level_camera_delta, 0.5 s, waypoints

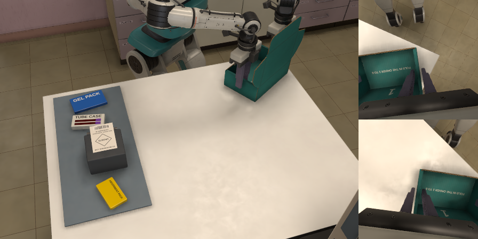R 235 974 1111, 0 100 -1, 67 0 74, 24. L 390 972 1272, 1 100 0, 67 -1 74, 24. Base. Camera 1030, 0 73 68, 100 0 0

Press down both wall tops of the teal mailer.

R502453504501500501500 L491456501500500501500 B500500500
